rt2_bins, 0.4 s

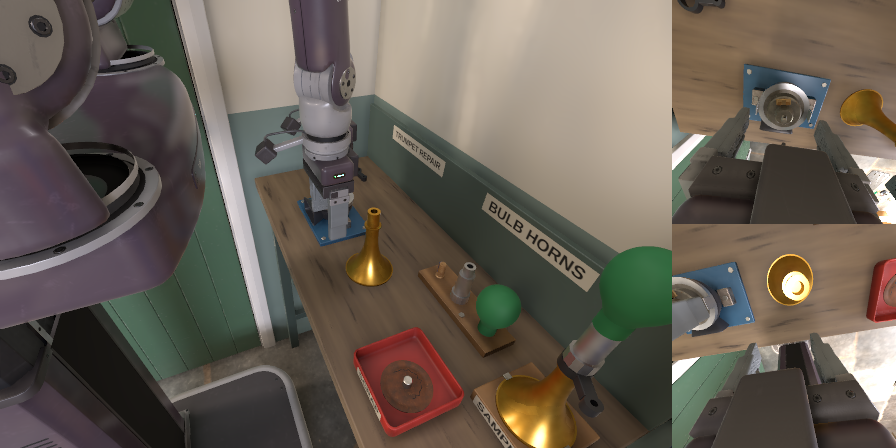R 320 1 131, 0 0 -100, 1 -100 0, 72. L 389 153 111, 1 -1 -100, -1 -100 1, 94. Base. Camera 168 -416 474, 29 72 -63, 93 -37 0

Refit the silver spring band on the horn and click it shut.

0 128 128 128 128 128 128 60 112 128 175 128 128 128 0 128 128 128
